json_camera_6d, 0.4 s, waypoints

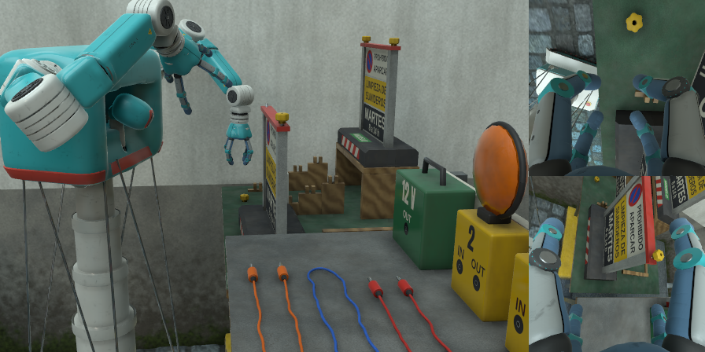R -143 -206 1246, 31 41 86, 91 13 -39, 126, tips 0 -73 123, 72 0 123, 0 72 123, -72 0 123. L -88 -54 1919, -4 96 27, 63 -18 76, 49, tips 0 31 124, 31 0 124, 0 -31 124, -31 0 123. Base. Camera 1300, 0 -97 -25
{"right": {"position": [-0.143, -0.206, 1.246], "rotation": [0.272, -0.904, 0.331, 0.911, 0.130, -0.392], "gripper": 0.126, "thumb": [0.000, -0.073, 0.123], "index": [0.072, 0.000, 0.123], "middle": [0.000, 0.072, 0.123], "ring": [-0.072, 0.000, 0.123]}, "left": {"position": [-0.088, -0.054, 1.919], "rotation": [-0.777, -0.202, 0.596, 0.628, -0.181, 0.757], "gripper": 0.049, "thumb": [0.000, 0.031, 0.124], "index": [0.031, 0.000, 0.124], "middle": [0.000, -0.031, 0.124], "ring": [-0.031, 0.000, 0.123]}, "base": [0.000, 0.000, 0.000]}

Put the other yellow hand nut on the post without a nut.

{"right": {"position": [-0.143, -0.206, 1.246], "rotation": [0.272, -0.904, 0.331, 0.911, 0.130, -0.392], "gripper": 0.126, "thumb": [0.000, -0.073, 0.123], "index": [0.072, 0.000, 0.123], "middle": [0.000, 0.072, 0.123], "ring": [-0.072, 0.000, 0.123]}, "left": {"position": [-0.071, 0.034, 2.019], "rotation": [-0.744, -0.166, 0.647, 0.668, -0.182, 0.721], "gripper": 0.049, "thumb": [0.000, 0.031, 0.124], "index": [0.031, 0.000, 0.124], "middle": [0.000, -0.032, 0.124], "ring": [-0.032, 0.000, 0.124]}, "base": [0.000, 0.000, 0.000]}
